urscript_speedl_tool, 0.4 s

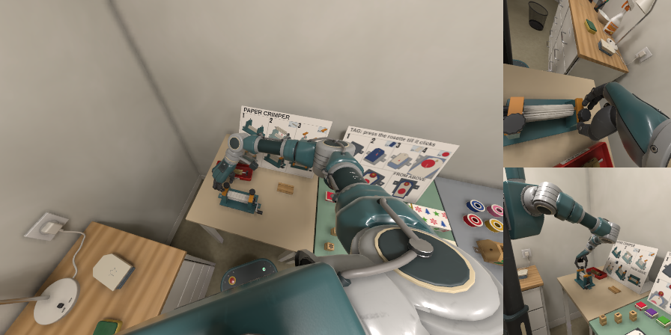R -113 673 338, 0 100 1, -75 0 -66, 34, tips 15 22 124, 24 71 125, 6 72 125, -10 40 66, -22 40 59. Base. Head -17 57. Camera 780, 0 84 54, 100 0 0

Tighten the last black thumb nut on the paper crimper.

speedl(in_tool([-0.001, -0.001, -0.001, -0.01, 0.00, -1.96]), a=5)
rq_move(185)
set_thumb([0.000, 0.010, 0.000])
set_index([0.000, -0.012, -0.002])
set_middle([0.000, -0.013, 0.000])
set_ring([0.000, 0.000, 0.000])
set_little([0.000, 0.000, 0.000])
set_base([0.000, 0.000, 0.000])
set_head([0.00, 0.00])
